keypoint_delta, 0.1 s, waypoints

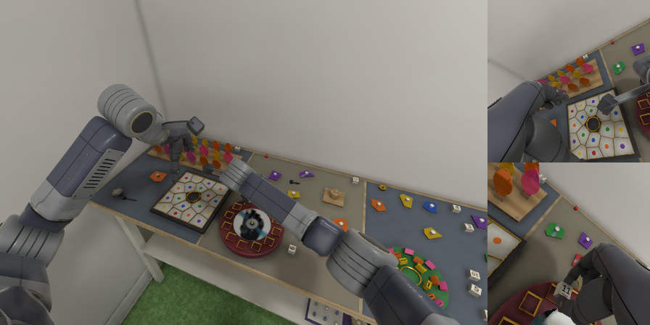R 12 593 504, 0 100 0, 39 0 92, 6, tips 15 32 124, 16 62 125, 7 45 62, -10 43 56, -22 41 51. L -160 391 450, 0 100 0, -14 0 -99, 96, tips 15 12 123, 21 -106 124, 4 -106 125, -13 -107 122, -28 -104 102. Base. Camera 1442, 0 66 75, 100 1 0

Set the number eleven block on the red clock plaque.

R501501500503499507498499495t501513496i501488496m500500500r500500500l501499501 L500500500500500500500500500 B499501500
